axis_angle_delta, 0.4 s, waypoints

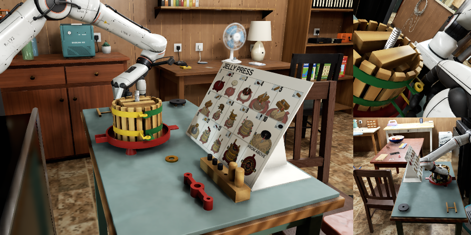R 557 66 80, -9 -8 -99, -95 -28 11, 0, tips 24 50 155, 26 80 157, 9 63 96, -14 59 85, -30 57 77. Base. Camera 225 -959 414, 44 84 -31, 89 -46 0

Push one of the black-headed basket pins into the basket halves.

position: 0.0 0.0 0.5; gripper: 0.5; thumb: 0.1 -0.3 0.0; index: 0.0 0.3 0.0; middle: 0.0 0.0 0.0; ring: -0.1 0.0 -0.1; little: 0.0 0.0 -0.1
base: 0.0 0.0 0.0
